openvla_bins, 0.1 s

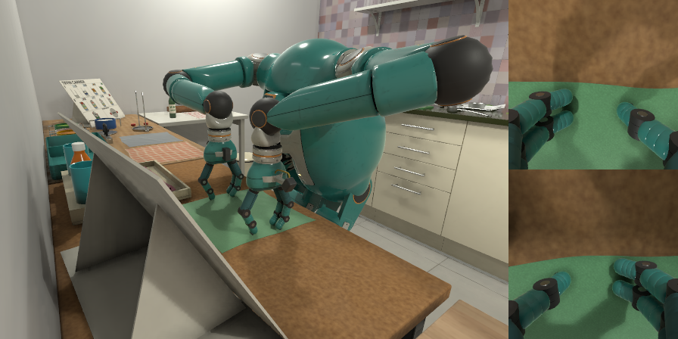R -89 62 820, 0 95 32, 85 -17 49, 40, tips 0 -30 146, 12 27 147, -12 26 146. L 25 119 654, 0 95 33, -86 16 -49, 41, tips 0 31 145, 12 -27 146, -12 -26 146. Base. Camera 1138, 1 -95 -32

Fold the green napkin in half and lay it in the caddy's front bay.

129 128 128 128 128 128 46 128 128 128 128 127 128 128 127 128 129 128 129 128 128 128 52 128 128 128 128 128 128 128 129 128 128 128 128
